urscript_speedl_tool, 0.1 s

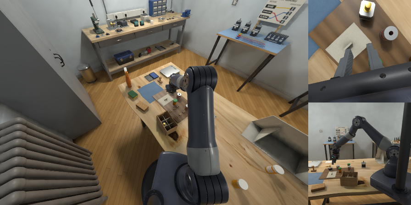R 154 666 635, 4 93 38, 97 -12 19, 30. Base. Camera 810, 0 79 61, 100 0 0

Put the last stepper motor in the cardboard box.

speedl(in_tool([0.089, 0.038, 0.055, -0.08, -0.11, 0.74]), a=5)
rq_move(185)
set_base([0.000, 0.000, 0.00])
